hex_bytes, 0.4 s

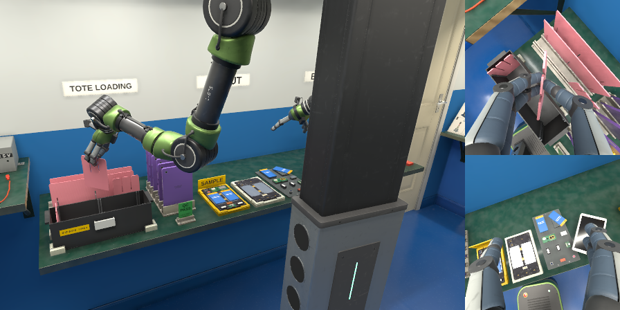R 267 423 1402, -20 76 62, 97 5 25, 126, tips 0 -75 146, 12 74 147, -12 74 147. L -476 468 1081, -46 88 5, 27 8 96, 0, tips 0 8 145, 12 -8 146, -12 -7 146. Base. Camera 1542, 1 37 93, 100 -3 0

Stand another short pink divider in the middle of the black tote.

8008008008008008000008008008008008008008008008006FF70F7A6663850B12FFF800800800800800800800800800800800800
